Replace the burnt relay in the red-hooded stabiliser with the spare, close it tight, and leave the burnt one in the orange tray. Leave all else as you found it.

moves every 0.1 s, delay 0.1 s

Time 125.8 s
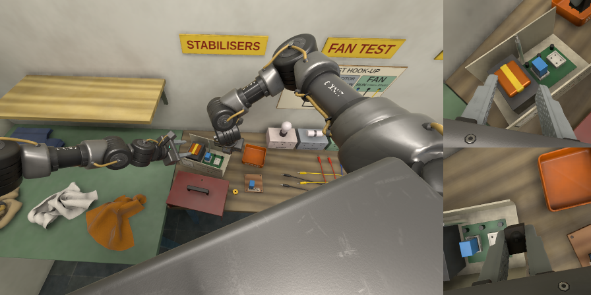C556 R513665360509594533596500472020e551562356 L462659353550569553547530417061e384573289 E478556

R548520514500498500500 L505498470490482499540
R546525514501498500500e553520493 L505499469490482499535
R543529513501498500500e549523490 L505498470490482499500
R538531512 L505499470490482499500
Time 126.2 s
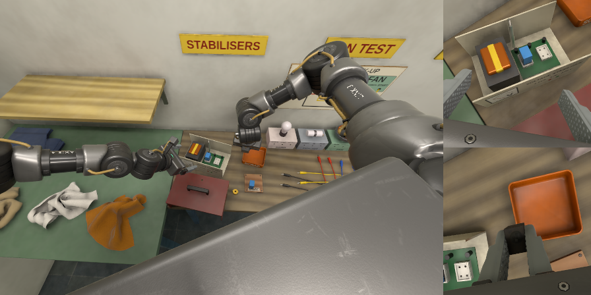C556 R532674366509594533597500475020e571568354 L463658341537575555567519428110e383573288 E478556

R528533510500498500500 L506498469490482499500
R518533506e517523490 L506499469490482499500
R509529502e511525490 L507500470490482499500
R503522500 L510502471490482499500
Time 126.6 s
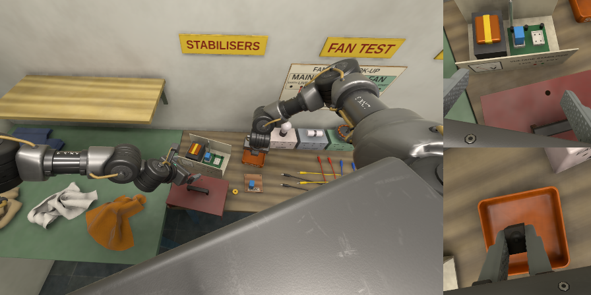C556 R540687369508594533597500477020e579577350 L466657329526581552583509445110e388573292 E478556

R500514500 L514504472490482499500
R499508500 L516505474490482499500
L516506475490482500500e546500522
L515506476491483500500
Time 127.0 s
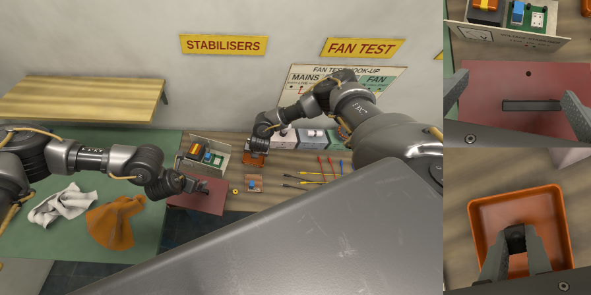C556 R540691369508594534597500477020e579580350 L471659319515587546594501466110e402574299 E478556

L512505482493487500500
L508503488495491500500
L503502494
R500502499500500500500
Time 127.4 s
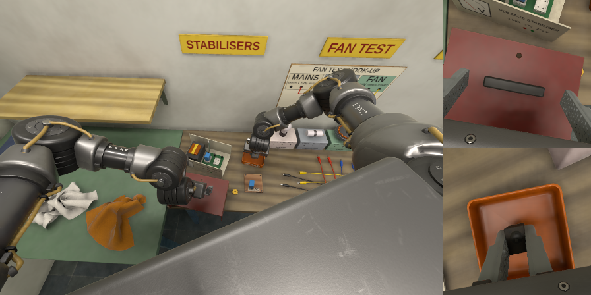C556 R540690369508594534597500477020e579580350 L475660313510590542598499479110e413575302 E478556

hold
hold
hold
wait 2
L501500501
